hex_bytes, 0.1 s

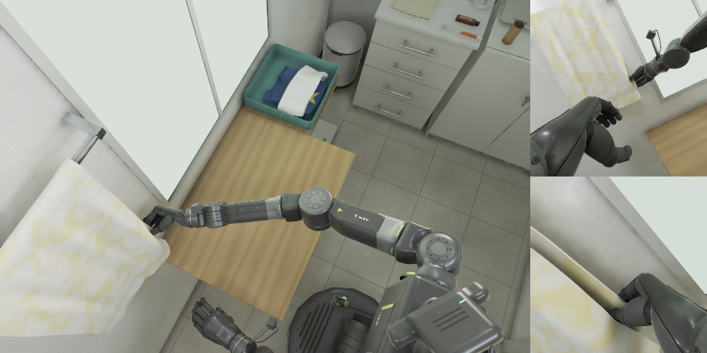R -409 1109 291, -73 10 -67, -68 0 74, 0, tips 16 38 126, 23 53 126, 4 51 127, -13 47 122, -28 49 110. L -215 1204 92, -46 71 54, 67 67 -31, 49, tips 15 -15 124, 21 -79 125, 4 -79 126, -13 -80 122, -27 -81 109. Base. Camera 1405, -4 92 39, 100 4 0

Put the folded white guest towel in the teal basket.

7E17FD7FF800800800FFF8008008008008008008008008008008008008008008008008008008008008007C8800800800800800800800800800800800800800800800800800800
